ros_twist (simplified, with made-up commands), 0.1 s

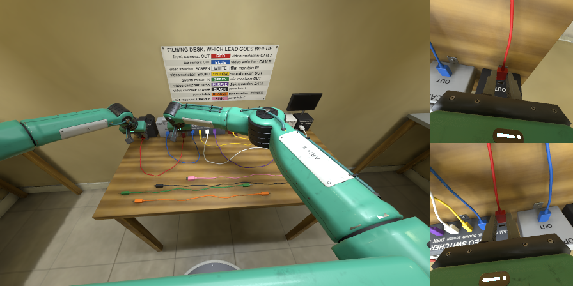R 759 125 57, 42 -1 -91, 0 100 -1, 20. L 760 345 56, 42 0 -91, 0 100 0, 20. Base. Head -4 43. Camera 139 -4 562, 73 -5 -69, -7 -100 0

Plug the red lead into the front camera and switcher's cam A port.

right_twist: {linear: {x: 0.034, y: -0.021, z: 0.004}, angular: {x: 0.00, y: 0.00, z: 0.00}}
right_gripper: {position: 0.000}
left_twist: {linear: {x: 0.031, y: 0.018, z: 0.003}, angular: {x: 0.00, y: 0.00, z: 0.00}}
left_gripper: {position: 0.000}
cmd_vel: {linear: {x: 0.000, y: 0.000}, angular: {z: 0.00}}
head: {pan: 0.00, tilt: 0.00}
